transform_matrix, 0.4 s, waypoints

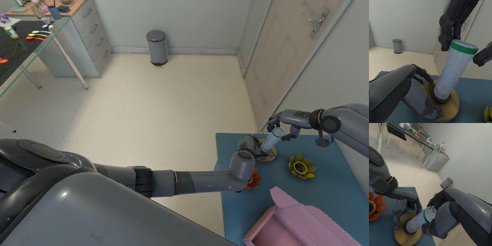R 568 -150 154, 0 0 -100, 45 90 0, 38, tips 16 20 124, 26 75 125, 6 74 125, -14 68 121. L 553 -122 28, 38 -61 -69, -81 -58 7, 43, tips 18 -5 124, 27 -84 125, 6 -45 67, -13 -42 59. Base. Head 25 55. Camera 112 31 700, 52 24 -82, 42 -91 0
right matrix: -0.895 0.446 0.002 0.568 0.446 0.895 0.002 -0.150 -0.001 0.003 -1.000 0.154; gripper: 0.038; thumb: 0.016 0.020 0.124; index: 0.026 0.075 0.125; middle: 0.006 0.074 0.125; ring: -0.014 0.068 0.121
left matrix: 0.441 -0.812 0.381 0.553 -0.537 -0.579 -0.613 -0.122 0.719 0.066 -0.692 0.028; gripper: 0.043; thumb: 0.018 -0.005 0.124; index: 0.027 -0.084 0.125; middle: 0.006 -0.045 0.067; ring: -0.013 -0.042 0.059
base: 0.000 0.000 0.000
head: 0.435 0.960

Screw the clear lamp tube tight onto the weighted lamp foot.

right matrix: -0.988 -0.155 0.001 0.569 -0.155 0.988 -0.003 -0.149 0.000 -0.003 -1.000 0.153; gripper: 0.052; thumb: 0.016 0.012 0.124; index: 0.026 0.081 0.125; middle: 0.006 0.081 0.125; ring: -0.016 0.081 0.121
left matrix: 0.468 -0.806 0.364 0.553 -0.540 -0.586 -0.604 -0.119 0.700 0.087 -0.709 0.014; gripper: 0.028; thumb: 0.017 -0.012 0.124; index: 0.026 -0.078 0.125
